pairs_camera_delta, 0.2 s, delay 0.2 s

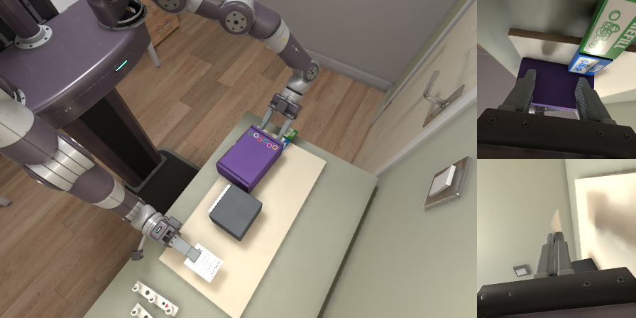R -117 256 646, 83 52 -19, -4 40 91, 0. L 115 -95 843, -42 81 40, 78 55 -30, 60. Base. Camera 777, -3 -45 -89

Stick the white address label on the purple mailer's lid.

R: position x=+0 y=+0 z=+0 rotation rx=+0.0 ry=-0.1 rz=+0.0 grip=-1 | L: position x=-3 y=+3 z=-1 grip=-40 | base forward=+0 left=+0 turn_left=+0.0
